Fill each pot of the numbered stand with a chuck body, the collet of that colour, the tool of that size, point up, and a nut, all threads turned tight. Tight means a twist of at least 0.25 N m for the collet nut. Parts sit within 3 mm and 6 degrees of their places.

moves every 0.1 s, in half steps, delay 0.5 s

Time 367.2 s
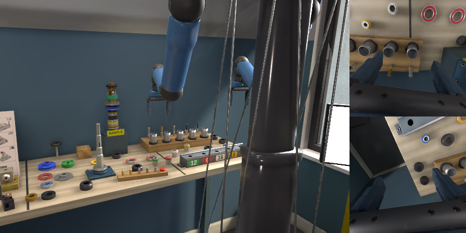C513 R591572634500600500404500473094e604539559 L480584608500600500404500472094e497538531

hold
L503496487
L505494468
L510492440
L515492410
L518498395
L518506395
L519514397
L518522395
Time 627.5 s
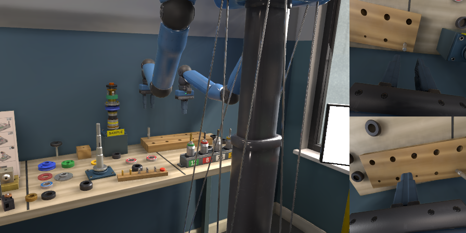C513 R512586634501600500409500459000e566547579 L465578628500600500408500461032e486537553

hold
hold
hold
hold
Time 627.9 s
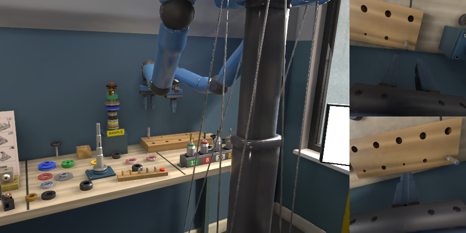C513 R498586642500600500408500461000e555538587 L465580631500600500408500461032e485535555

hold
R500500500 L498500500
R499502502
hold
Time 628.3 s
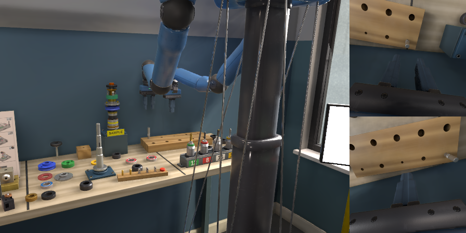C513 R497586643500600500408500461000e554537588 L465580632500600500408500461032e485535556

R500498500 L500500500
hold
hold
R500504498 L500502500
R500516500e500514500 L500514500e500514500
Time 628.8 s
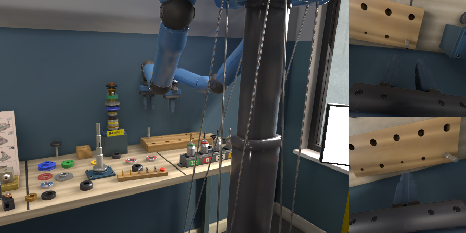C513 R497587644500600500408500461000e554537588 L465580632500600500408500461032e485535556

R502530500e500532500 L500530500e500532500
R502542500e500542500 L500544500e500542500
R500552500e500542500 L500552500e500542498
R498548500e500540500 L500546500e500540498
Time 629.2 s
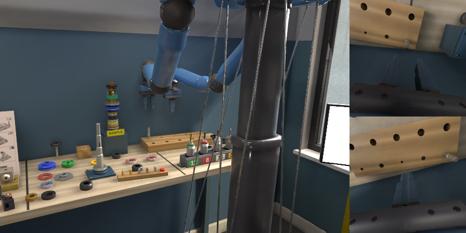C513 R497587644500600500408500461000e554537588 L464580632500600500408500461032e485535556

R500538500e500538500 L502538500e500540500
R500536498e500538500 L502536500e500540500
R501538498e500540500 L500538498e500540500
R502536500e500540500 L500536498e498540500
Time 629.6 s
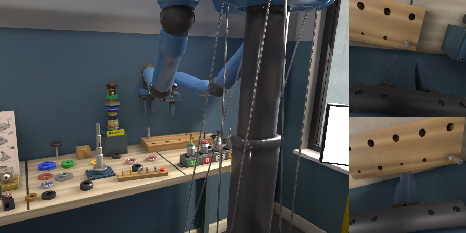C513 R497593643500600500408500461000e554543588 L464587632500600500408500461032e485540556

R500536500e500540502 L500536500e498540500
R500528500e499538502 L500528500e499538502
R500514500e499524502 L500514500e499524502
hold
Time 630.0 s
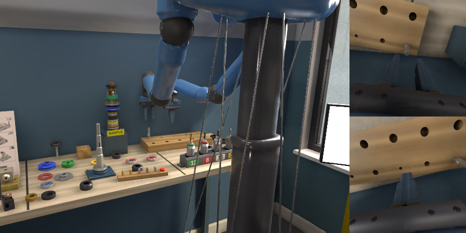C513 R497603644500600500408500461000e554551588 L465597632500600500408500461032e485549556

hold
hold
hold
R490518500 L500510502
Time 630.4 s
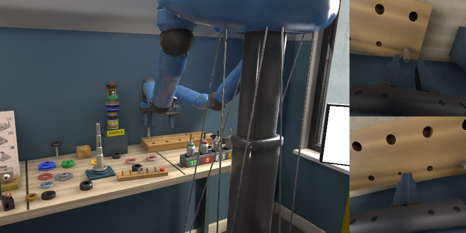C513 R497611643500600500408500461000e554560588 L464604632500600500408500461032e485558556

R480534503 L501520506
R481534505 L501528504
R485530506 L500534502
R492530502 L501536498
